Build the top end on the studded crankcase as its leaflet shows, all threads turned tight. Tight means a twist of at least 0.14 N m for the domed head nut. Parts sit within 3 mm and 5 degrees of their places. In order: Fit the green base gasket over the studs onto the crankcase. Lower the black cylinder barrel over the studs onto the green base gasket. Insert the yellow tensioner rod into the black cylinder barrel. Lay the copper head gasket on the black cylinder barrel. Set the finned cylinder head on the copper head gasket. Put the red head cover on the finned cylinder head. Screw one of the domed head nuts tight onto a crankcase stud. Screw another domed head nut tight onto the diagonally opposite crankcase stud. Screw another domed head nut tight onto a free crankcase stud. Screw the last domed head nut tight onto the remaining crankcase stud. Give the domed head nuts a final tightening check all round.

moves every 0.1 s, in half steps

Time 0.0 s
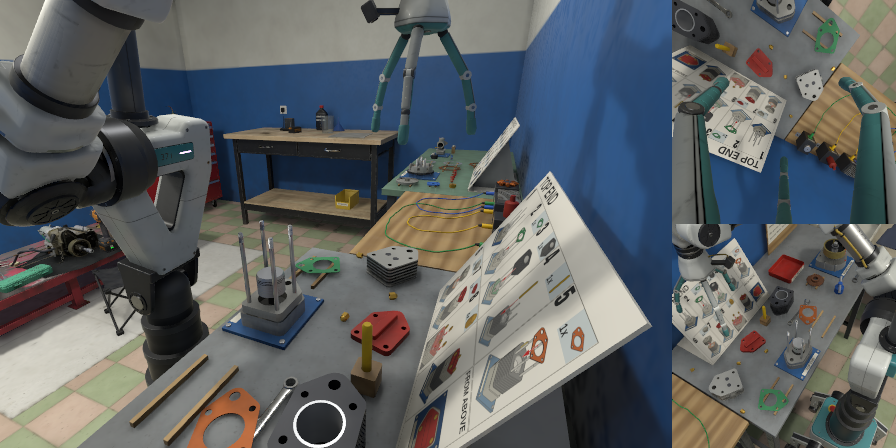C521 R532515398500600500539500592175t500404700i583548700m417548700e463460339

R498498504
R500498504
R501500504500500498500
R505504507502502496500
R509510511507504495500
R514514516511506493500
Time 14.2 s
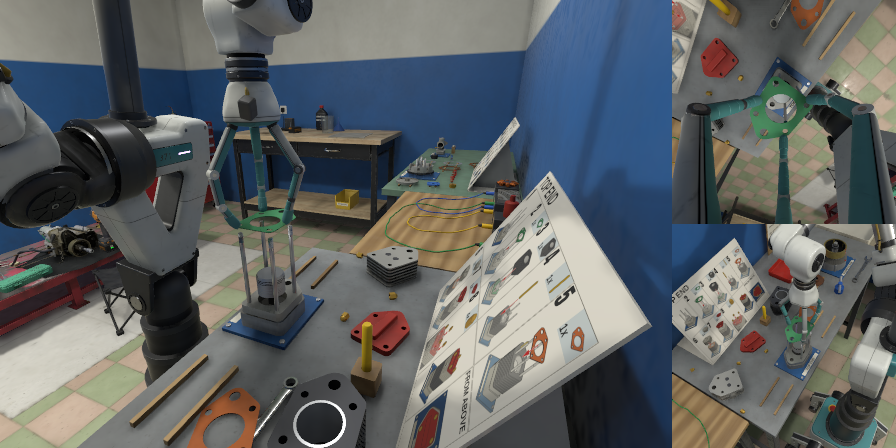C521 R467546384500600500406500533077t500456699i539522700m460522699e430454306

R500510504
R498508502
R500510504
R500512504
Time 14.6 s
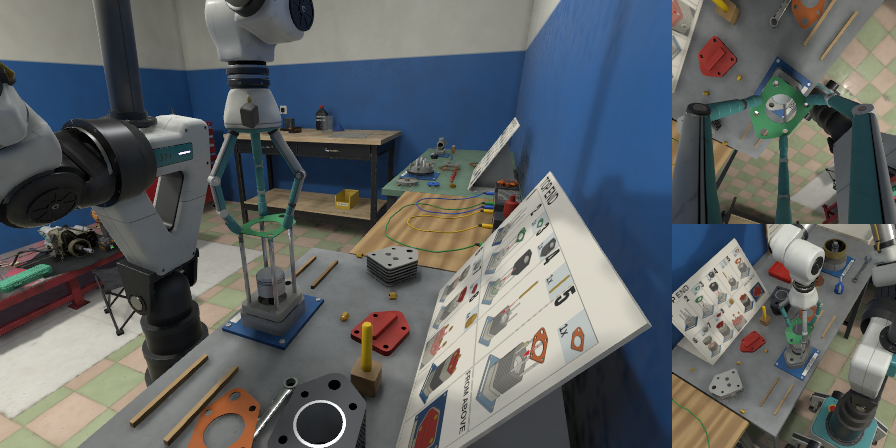C521 R467549384499600500405499532077t500456699i539522700m460522699e431454306

R500516504
R498522502
R500538502
R500556502i486493499m514493499
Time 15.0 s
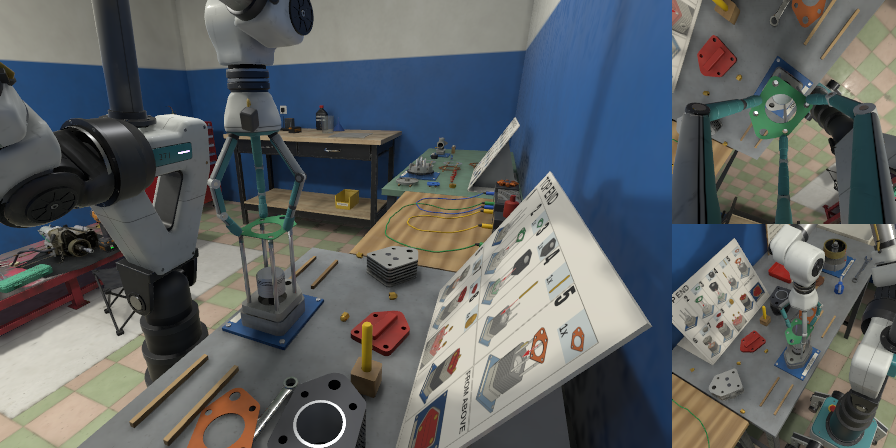C521 R467550384500600500405500533077t500456698i540521698m461522698e432455306

R500576502t500511499i483492499m517491499
R500596500t500514499i479490499m519489499
R506502503500500500500m520490499
Ri478490499m520489499
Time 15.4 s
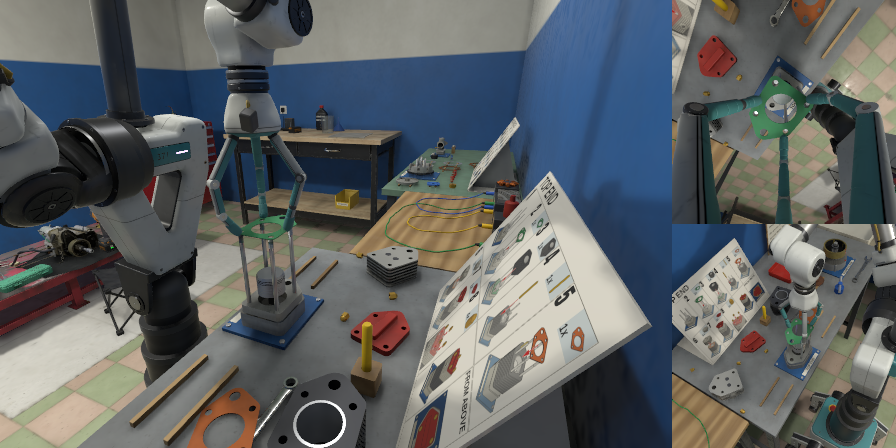C521 R467550384500600500406500533077t500456697i540521697m461522697e432455306

hold
hold
hold
R500504504
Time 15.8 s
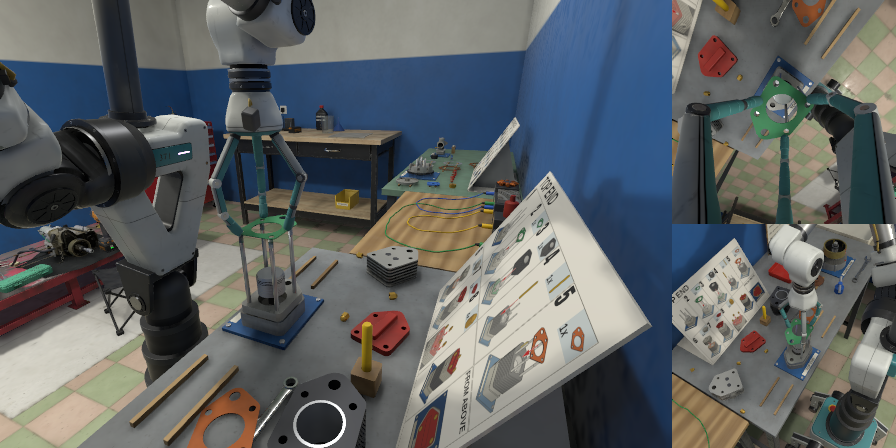C521 R468550384499600500406499533076t500457698i541522698m462524698e432455306

R500502504
R500500502
R498498502
Rt500511499i480490497m518488497
R498496504t500510499i482491497m517490497
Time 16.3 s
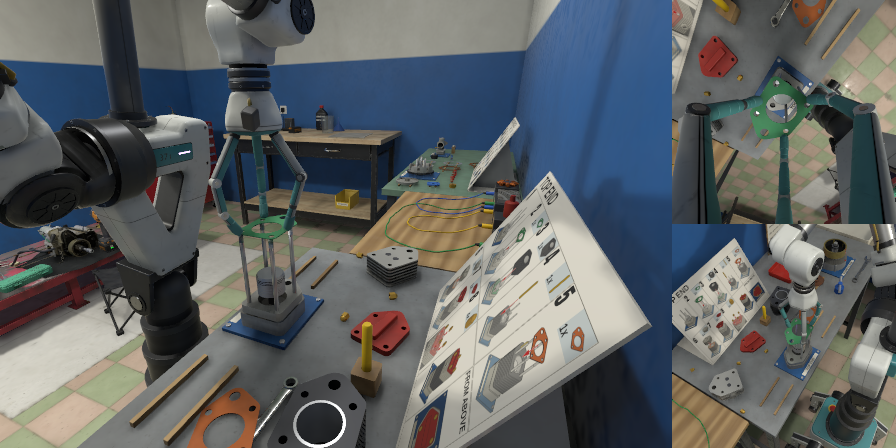C521 R468549384500600500406500533076t500457698i540522699m461523699e432455306

Ri483491498m516491498
R498496502t500509499i484492498m515491498
R498496498500502500500
Ri485492498m515492498
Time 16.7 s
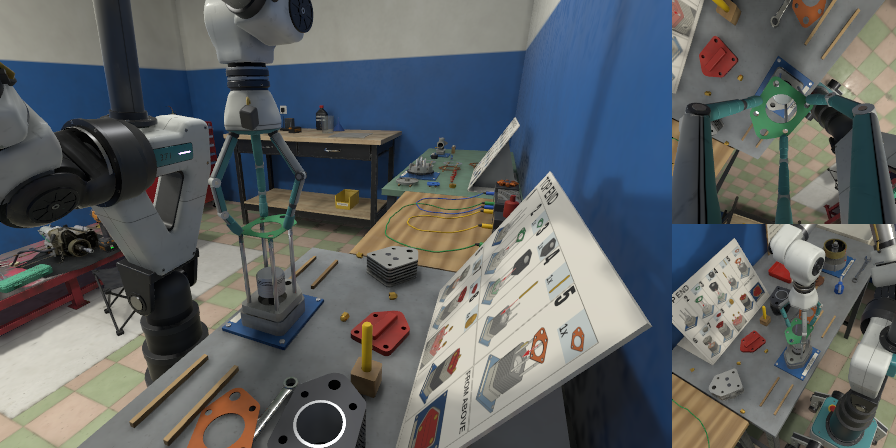C521 R468549384500600500406500533076t500456698i539522699m461522699e431455306

Rt500508499i486493498m514492498
hold
hold
Ri487493498m513493498
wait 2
R498500504498498502500
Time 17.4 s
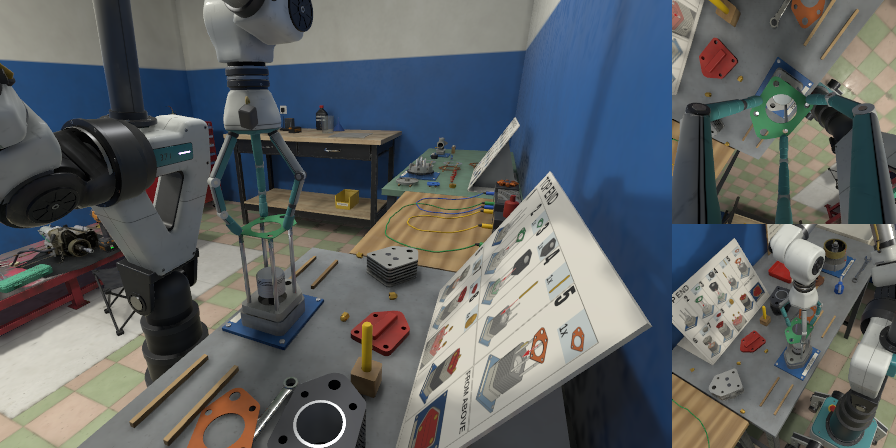C521 R467549384500600500406500534076t500456698i539522699m461522699e431455305

R498500504498496504500
R498500504
R498502502
R498504502
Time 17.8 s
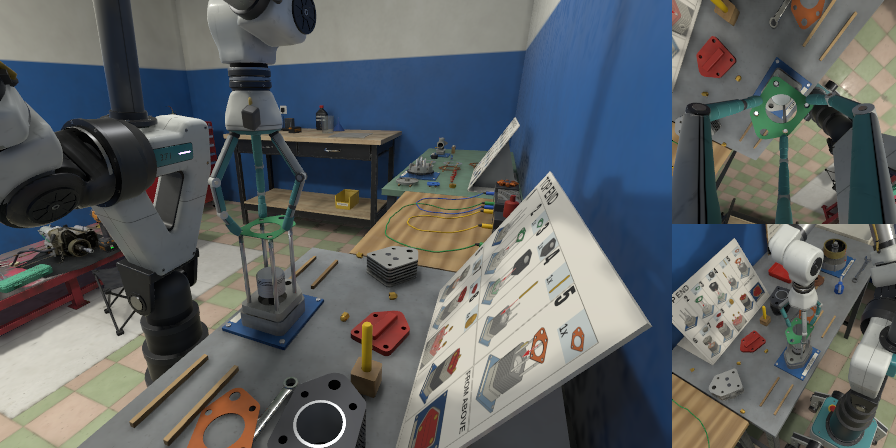C521 R467549384498600499405499532076t500456698i539522699m461522699e432455306

R498508502
R500510502
R500510502
hold
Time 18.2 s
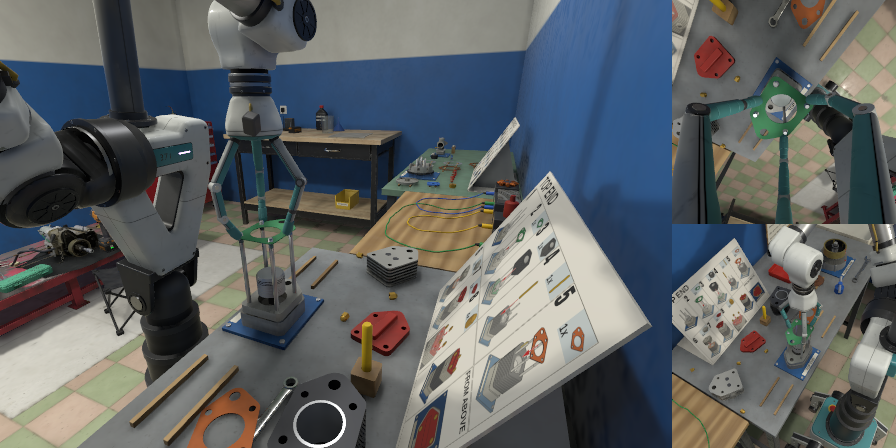C521 R467551383498600499405499532076t500456698i539522699m461522699e433456306

hold
hold
R498516504
R498532504
R498548504e517508496
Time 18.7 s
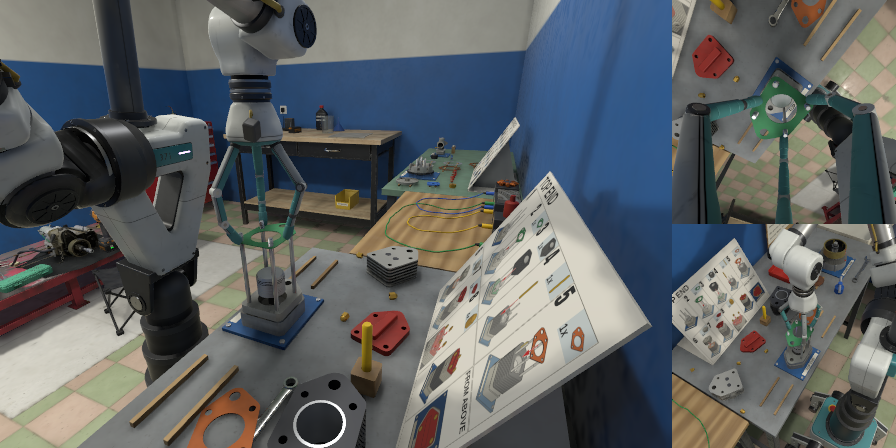C521 R467553384498600499405499532076t500456698i539522699m461522699e434456306

R500552502e520510500
R498554502e522512501
R498556502e526516501
R498556504e526514501
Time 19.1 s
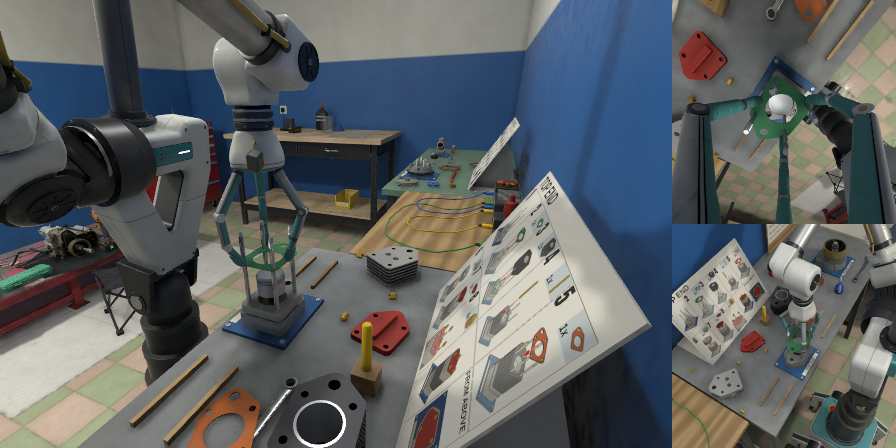C521 R467563383498600499405499532076t500456698i539522699m461522699e439458307

R498556502
R498554502
R498554502
R500548502
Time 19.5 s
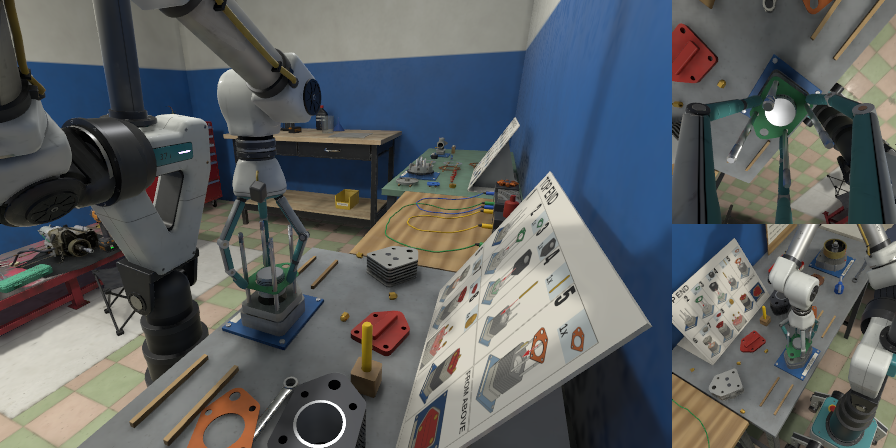C521 R467573383498600499405499532076t500456698i540521699m461522699e445460309

R500540502
R498530502
R498522504
R498512504
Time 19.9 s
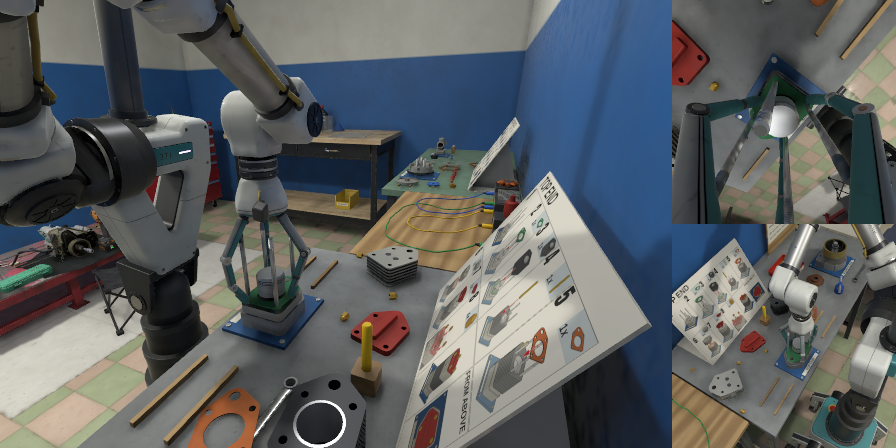C521 R467581383498600499405499532076t500456698i539521699m461522699e449463311

hold
hold
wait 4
Rt500505500i489495499m510494499
Rt500498501i498500500m502499500
